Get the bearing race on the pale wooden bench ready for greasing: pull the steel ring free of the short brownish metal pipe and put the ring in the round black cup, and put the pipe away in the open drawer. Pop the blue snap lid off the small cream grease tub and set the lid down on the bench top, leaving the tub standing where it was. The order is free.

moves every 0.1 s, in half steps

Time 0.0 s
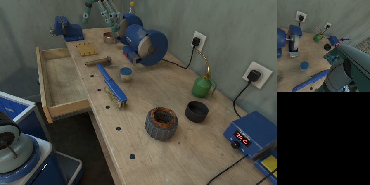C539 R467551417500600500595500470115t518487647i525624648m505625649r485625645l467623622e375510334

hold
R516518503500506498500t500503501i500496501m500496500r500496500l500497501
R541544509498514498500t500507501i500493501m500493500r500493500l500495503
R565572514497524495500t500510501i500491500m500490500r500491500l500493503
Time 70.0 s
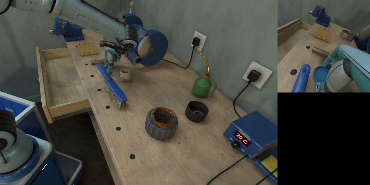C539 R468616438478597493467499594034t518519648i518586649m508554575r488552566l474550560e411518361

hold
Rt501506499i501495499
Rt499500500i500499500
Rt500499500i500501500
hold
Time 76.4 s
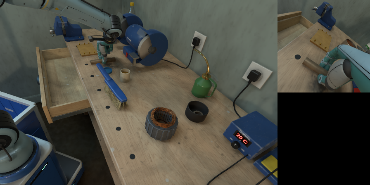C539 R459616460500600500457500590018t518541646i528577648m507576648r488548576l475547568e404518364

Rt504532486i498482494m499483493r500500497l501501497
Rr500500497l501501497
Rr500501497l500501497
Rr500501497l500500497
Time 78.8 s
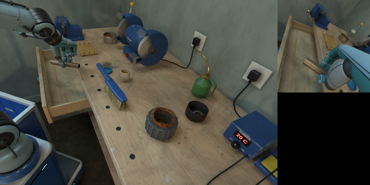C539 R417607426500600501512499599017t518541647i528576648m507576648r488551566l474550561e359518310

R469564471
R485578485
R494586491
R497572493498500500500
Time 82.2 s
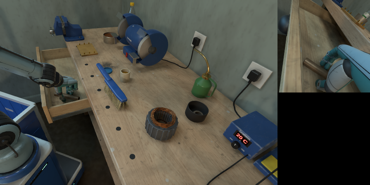C539 R413656422500600500517500599043t518526648i528588649m507585649r488548577l475547569e368528322

Rt503536489i498483496m500486495r500500496l500500497
Rt503527490i498485496m500487495l501500497
Rt499482504i501504502m500505503r500500503l500500502
Rt499479505r500500502l500500502
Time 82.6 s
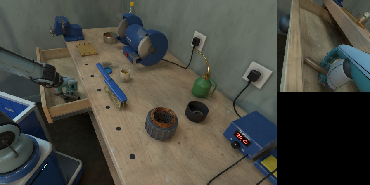C539 R413657422500600500517500599019t519543644i527580648m508579647r488548574l475547567e368528322

Rt498475504i501509502m500509503r500500503l500500502
R500502498t499482501i501513501m500510501r500500502l500500502
R498502498t499484500i500512500m500510500
R498500498t500489499i500509499m500509499
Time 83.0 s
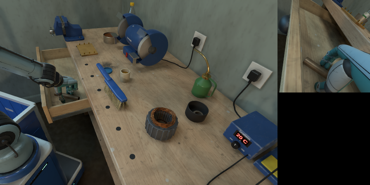C539 R413656422500600500517500599053t517518649i529589650m507588650r488548578l475547571e368528322

Rt500499500i500506500
R500498500t501506500
Rt500508500i500496500m500497500
Rt500506500i500494500m500496501
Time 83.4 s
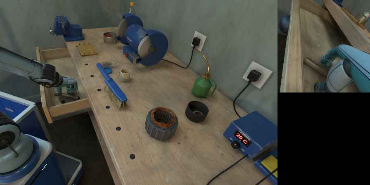C539 R413656422500600500517500599060t518518648i529596650m507595649r488548579l474547571e368528322

Rm500496501
Rm500498500
R500494500
R500470500
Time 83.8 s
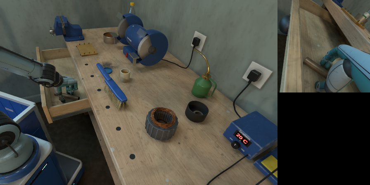C539 R413656422500600500517500599053t518521648i529591650m507591649r488548579l474547571e368527322

R500438500
R500402500
R500376500
R500360500
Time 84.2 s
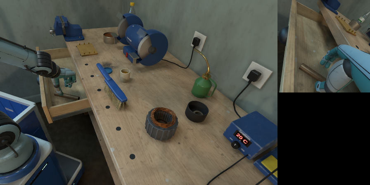C539 R412640422500600501517499599053t518521648i529591650m507591649r488548579l474547571e365521317

R502352500t500498500i500502500m500502500
R502350500t500494500i500505500m500506500
R502350500t500491500i500508500m500509500
R500350500t500490500i500510500m500510500
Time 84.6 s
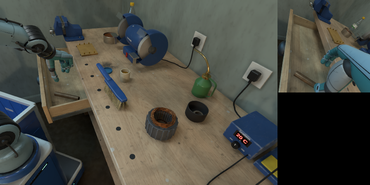C539 R413617422500600501517499599067t518514648i529598650m507598649r488548579l474547571e358519307

R500350500t500489500i500511500m500510500
R500348500t500489500i500511500m500510500
R500348498t500489500i500510500m500510500
R500350498t500489500i500510500m500511500
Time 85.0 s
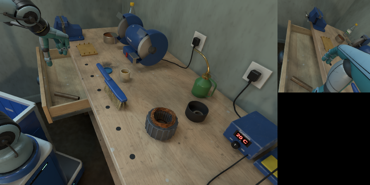C539 R413592422500600500517500599096t517499648i529612650m507612649r488548579l474547571e354520300

R500362498t500490500i500510500m500511500
R500402500t501490499i499507500m500511500
R500446500i499506499
Rt500497499
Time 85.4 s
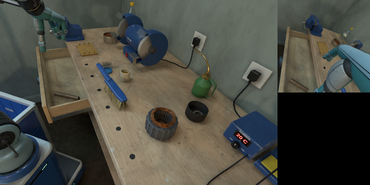C539 R413578422500600500517500599115t518488647i528622649m508624649r488548579l474547571e353520299

hold
hold
hold
hold
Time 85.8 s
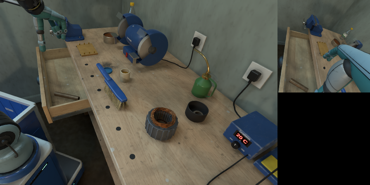C539 R413577422500600500517500599115t518487647i528624648m508625649r488548579l474547571e354520299

hold
hold
hold
hold
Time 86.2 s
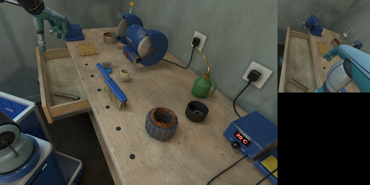C539 R413577422500600500517500599115t518487647i528624648m508625649r488548579l474547571e354520299

hold
hold
hold
hold
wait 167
done
